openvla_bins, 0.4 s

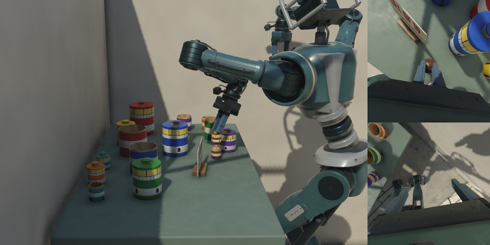R 446 -301 2081, 0 96 27, 60 -22 77, 110. L 128 25 1726, -39 92 4, -47 -23 85, 17. Base. Camera 602, 0 -96 -27

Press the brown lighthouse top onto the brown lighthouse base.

128 128 128 128 128 128 255 128 141 132 128 128 128 0 128 128 128
